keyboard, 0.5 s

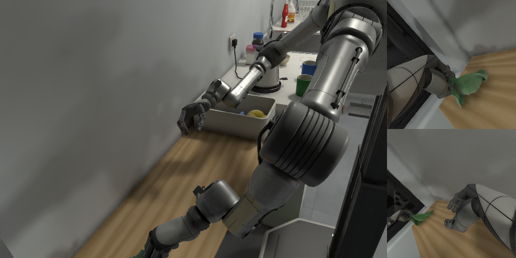R -43 607 949, -4 40 -91, -100 0 4, 28, tips 15 29 134, 25 73 136, 6 72 135, -11 73 131. L -134 694 468, -33 93 -15, 85 36 38, 0, tips 19 -49 131, 27 -64 135, 6 -62 135, -11 -58 131. Camera 818, -3 54 84, 100 6 0

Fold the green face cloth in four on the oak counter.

L> a6 r59 w20 i2 e8 l5
